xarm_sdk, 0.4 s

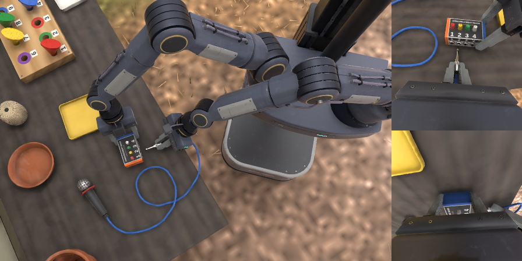R 346 -575 20, 28 20 -94, -56 83 1, 60. L 338 -458 24, 40 -57 -72, -82 -57 0, 11. Camera 523 -284 1039, -25 -7 -97, -25 97 0
right.set_servo_cartesian([345.5, -574.8, 19.9, 179.7, 20.1, -145.9])
right.set_gripper_position(463)
left.set_servo_cartesian([338.4, -457.6, 24.3, -179.8, -43.9, -55.4])
left.set_gripper_position(87)

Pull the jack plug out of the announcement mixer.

right.set_servo_cartesian([358.6, -593.2, 29.7, 179.7, 20.4, -140.9])
right.set_gripper_position(386)
left.set_servo_cartesian([343.2, -465.7, 24.0, -179.8, -43.9, -55.4])
left.set_gripper_position(0)
